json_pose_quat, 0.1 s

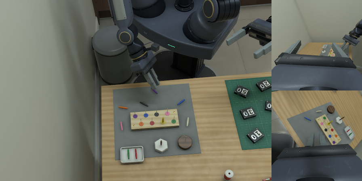R 410 127 90, 19 65 -73, 93 12 35, 16. L 284 373 344, 93 -36 -7, -36 -84 -40, 110. Camera 987 503 1159, -41 -34 -85, -57 82 -5
{"right": {"position": [0.410, 0.127, 0.090], "rotation": [0.135, -0.569, -0.737, -0.340], "gripper": 0.016}, "left": {"position": [0.284, 0.373, 0.344], "rotation": [0.014, -0.676, 0.281, -0.681], "gripper": 0.110}}

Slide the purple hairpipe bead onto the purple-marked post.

{"right": {"position": [0.398, 0.115, 0.058], "rotation": [0.195, -0.690, -0.623, -0.311]}, "left": {"rotation": [0.015, -0.675, 0.281, -0.682]}}
